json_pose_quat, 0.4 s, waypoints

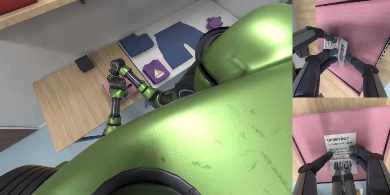R 504 -33 876, 1 -1 -100, -2 -100 1, 40, tips 0 -29 145, 12 28 147, -12 28 146. L 449 -33 887, 58 2 -82, -82 -3 -58, 16, tips 0 17 145, 12 -16 146, -12 -16 146. Base. Camera 74 -30 1630, 26 -18 -95, -56 -83 0
{"right": {"position": [0.504, -0.033, 0.876], "rotation": [0.004, 1.000, -0.010, 0.003], "gripper": 0.040, "thumb": [0.000, -0.029, 0.145], "index": [0.012, 0.028, 0.147], "middle": [-0.012, 0.028, 0.146]}, "left": {"position": [0.449, -0.033, 0.887], "rotation": [0.219, -0.687, 0.661, -0.210], "gripper": 0.016, "thumb": [0.000, 0.017, 0.145], "index": [0.012, -0.016, 0.146], "middle": [-0.012, -0.016, 0.146]}, "base": [0.000, 0.000, 0.000]}

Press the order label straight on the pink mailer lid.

{"right": {"position": [0.504, -0.033, 0.871], "rotation": [0.004, 1.000, -0.009, 0.000], "gripper": 0.041, "thumb": [0.000, -0.031, 0.146], "index": [0.012, 0.026, 0.147], "middle": [-0.012, 0.028, 0.147]}, "left": {"position": [0.447, -0.033, 0.884], "rotation": [0.214, -0.688, 0.663, -0.201], "thumb": [0.000, 0.018, 0.145]}}
